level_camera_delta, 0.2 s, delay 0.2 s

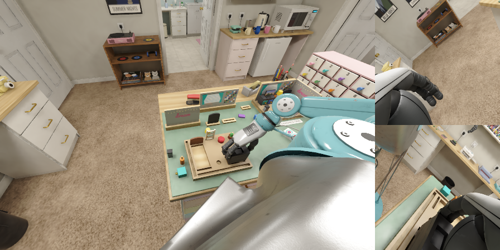R 192 452 277, 0 100 0, -98 0 -21, 69, tips 14 6 124, 24 89 125, 7 90 125. L -459 336 -19, 0 100 1, 37 1 -93, 60, tips 15 -9 125, 24 -84 125, 7 -84 125. Base. Head -42 47. Camera 532, 0 73 68, 100 0 0

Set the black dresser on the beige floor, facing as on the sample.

R501505500500500500485t500517499i499491500m500493499 L500500500500500500499t500499500i500501500m500501500 B500500500
